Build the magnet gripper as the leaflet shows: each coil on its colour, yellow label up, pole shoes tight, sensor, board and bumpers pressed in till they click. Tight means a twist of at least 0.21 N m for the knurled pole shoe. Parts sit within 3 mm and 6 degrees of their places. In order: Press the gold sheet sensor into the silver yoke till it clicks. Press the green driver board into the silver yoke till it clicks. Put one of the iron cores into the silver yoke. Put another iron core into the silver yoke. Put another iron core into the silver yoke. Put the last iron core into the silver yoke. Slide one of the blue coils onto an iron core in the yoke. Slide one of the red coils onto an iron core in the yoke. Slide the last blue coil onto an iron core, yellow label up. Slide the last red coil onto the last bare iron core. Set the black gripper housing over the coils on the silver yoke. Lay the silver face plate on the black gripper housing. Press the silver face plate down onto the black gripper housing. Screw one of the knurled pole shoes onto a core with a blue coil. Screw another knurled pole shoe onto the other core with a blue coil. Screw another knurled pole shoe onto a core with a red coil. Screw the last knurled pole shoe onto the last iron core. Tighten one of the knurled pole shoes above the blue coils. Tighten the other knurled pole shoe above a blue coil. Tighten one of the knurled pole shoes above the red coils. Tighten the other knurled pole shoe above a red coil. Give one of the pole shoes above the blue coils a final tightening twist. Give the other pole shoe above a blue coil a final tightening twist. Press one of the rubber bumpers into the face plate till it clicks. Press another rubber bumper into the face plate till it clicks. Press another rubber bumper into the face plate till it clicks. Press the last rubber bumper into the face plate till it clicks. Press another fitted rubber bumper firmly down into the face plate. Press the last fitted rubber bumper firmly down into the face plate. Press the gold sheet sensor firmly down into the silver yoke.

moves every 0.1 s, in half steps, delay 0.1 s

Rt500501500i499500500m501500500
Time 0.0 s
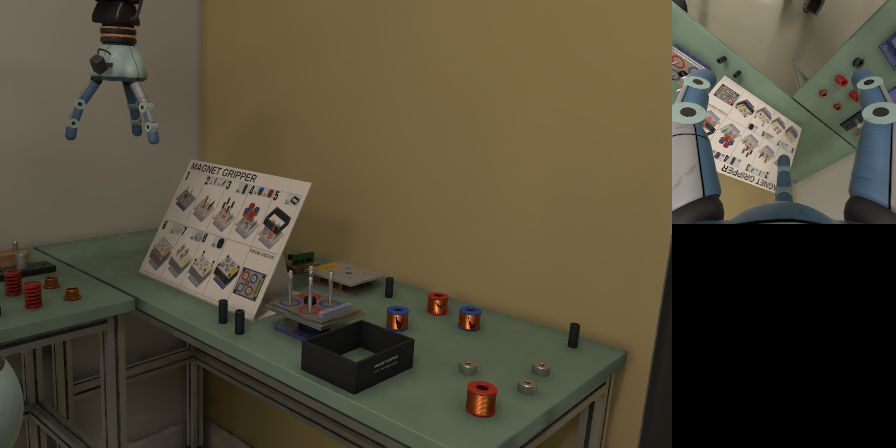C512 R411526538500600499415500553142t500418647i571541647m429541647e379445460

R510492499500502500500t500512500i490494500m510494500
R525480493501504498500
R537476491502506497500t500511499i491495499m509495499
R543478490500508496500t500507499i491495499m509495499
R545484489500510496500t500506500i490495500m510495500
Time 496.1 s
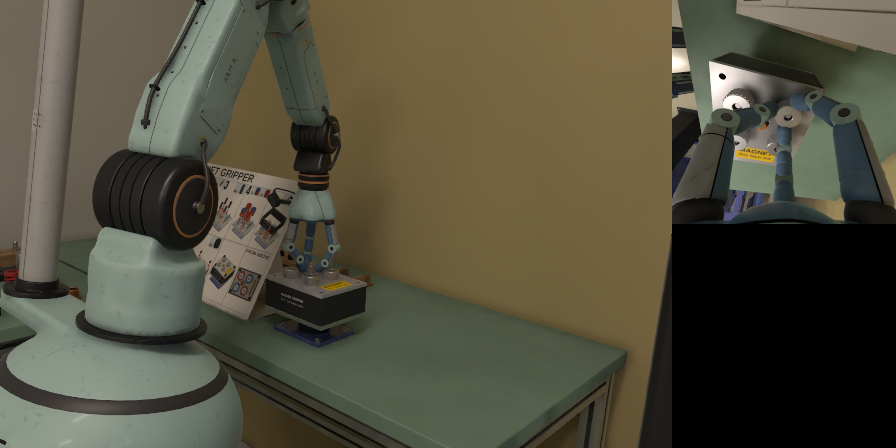C512 R495586554500600499585501552022t500485646i522504646m484510644e474459501

Rt500515493i476496490m512491493
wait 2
R500500500
hold
Ri477495489m514489492
hold
R503500499t500510495i482494492m511491494
R510498503t500504498i493498497m504497498
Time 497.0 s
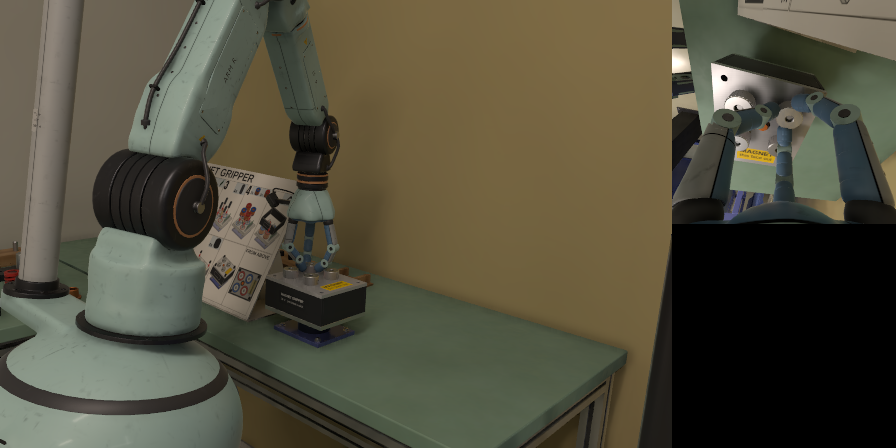C512 R495586554499600499585501552021t500486646i521505646m483511645e474459501

R516496504501500498500t500499500i501500500m499501500
R516498504t500498499i502503500m497502500
R511498504t500498499i503505500m495504501
Rt500494498i503507500m494504501
Rt500494498i502507500m497502501
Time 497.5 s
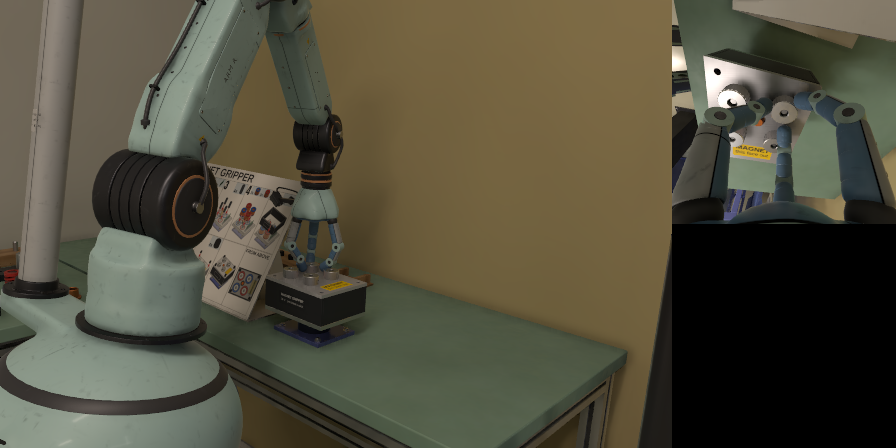C512 R497586555500600500585500552034t500476647i525508646m479513645e474459501

Rt500495498i498505500
Rt500497500m499500501
Rt500500501
R500496500
R500486500m499500501
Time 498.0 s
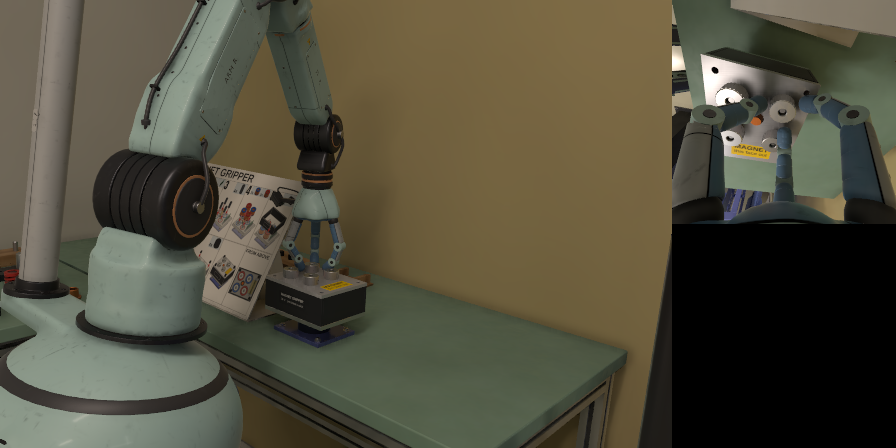C512 R497586555500600500585500552038t500472646i524513646m478514646e474459501

R500476500t500501500
R498482499
hold
R500500500
hold
R503498499m501499500
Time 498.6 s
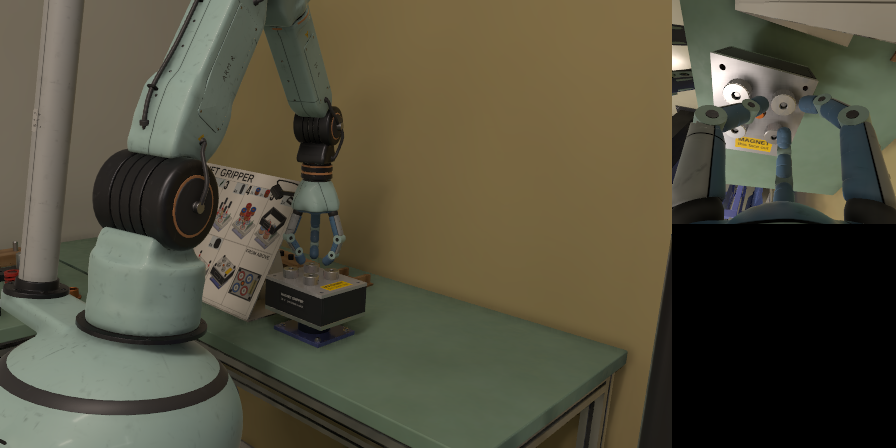C512 R497582555500600500585500552038t500473647i524513646m477514647e473457499

R514488487502508501500t500504499i495497498m506496498
R527480472503518499500t500502500i498500500m501499500
R536494461500526500500t500505498i493497498m507496497
R539516460500528500500t500499501i501501501m498501501
R528530475500518500500
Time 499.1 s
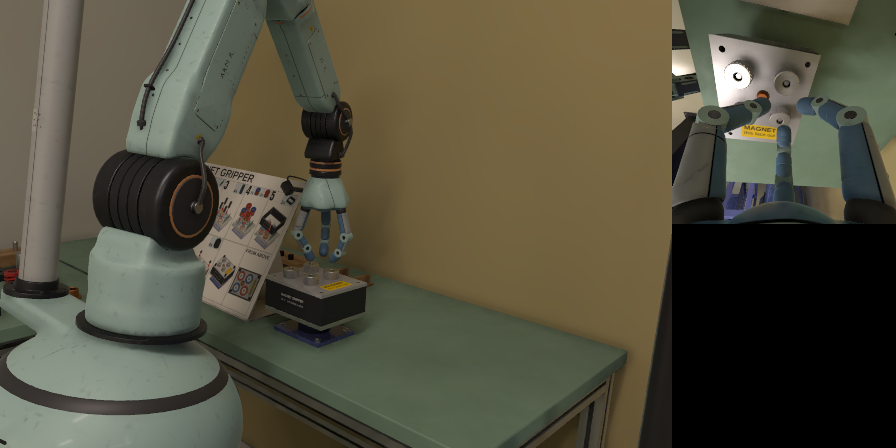C512 R503581548500600501592500539029t500477646i519511645m481511645e475456495

R510536490t500498501
R501526498
hold
hold
hold
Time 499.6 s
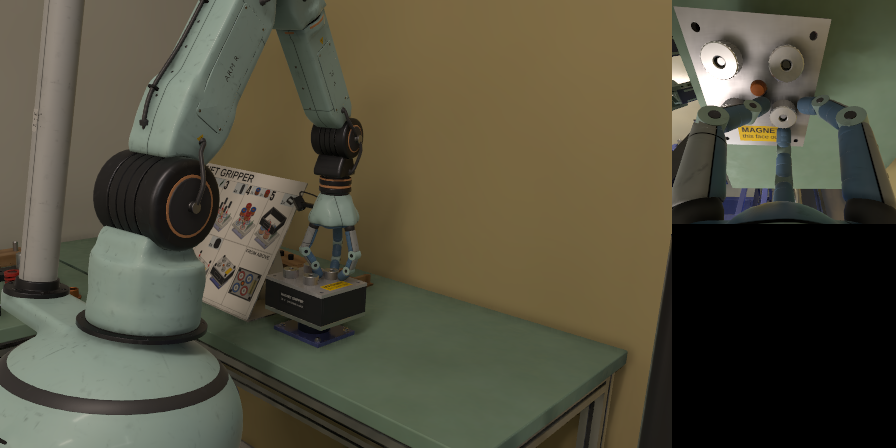C512 R506587546500600501594500534034t500475647i522513646m478512647e477458497

Rt500505500i496498500m505497500
R500500500500502500500
Rt500505500i496498500m505497500
Rt500501500i496497500m505497500
R500500500500502500500t500502499i499499499m502499499
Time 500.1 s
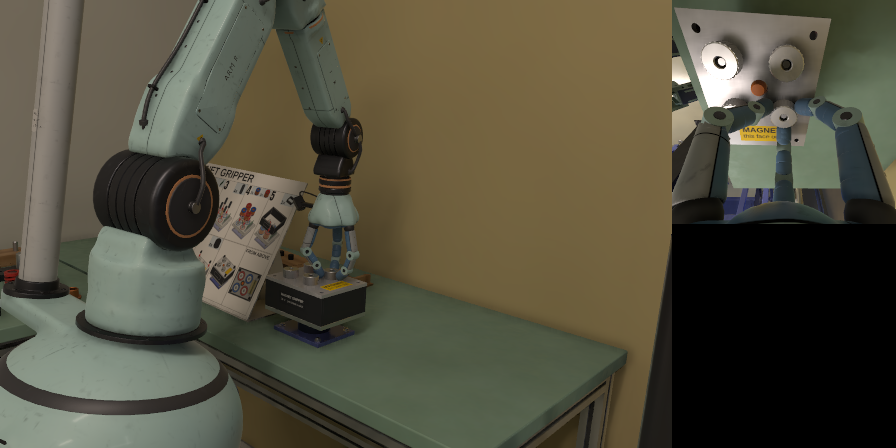C512 R506586546500600501594500533027t500478647i519511647m482510647e477458497

R500500500500504500500t500512495i486492493m515491492
R500500500500506500500t500523489i474485483m527485482
R500500500500508500500t500529483i467481475m534480473
R500500500500508500500
R500500500500510500500t500527484m532480474
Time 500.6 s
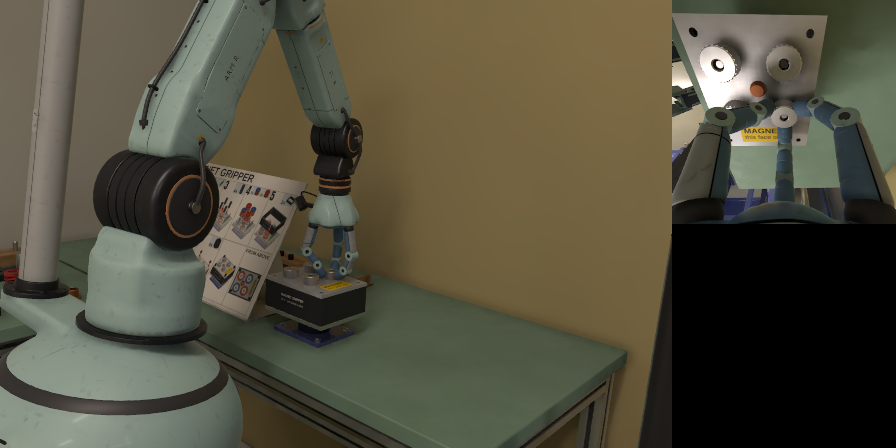C512 R506587546500600500596500529022t500481646i517510646m485510646e477458497

R500498500500510500500
R500498500500508500500m530479475
R499498502500508500500
R499498502500508500500
R502498501500508500500
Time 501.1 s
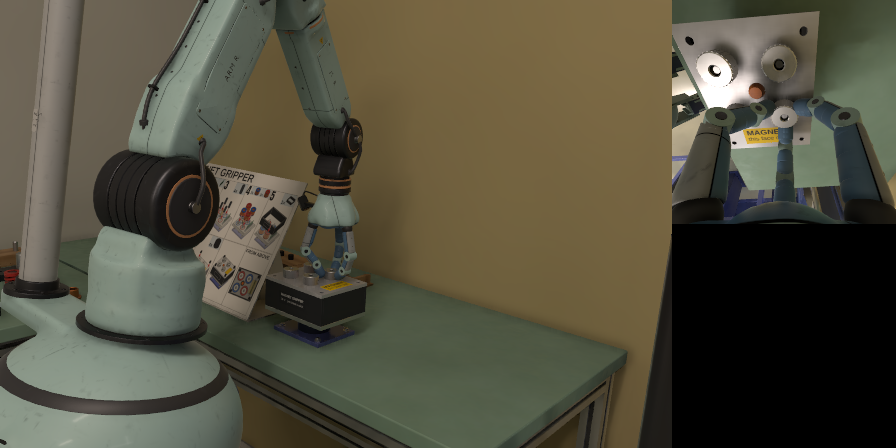C512 R506587546500600500598500520022t500481646i518510646m485511646e477458497

R502498501500508500500
R499498502500508500500
R499498502500508500500i466483475m529478475
R500498500500508500500
R500498500501508498500
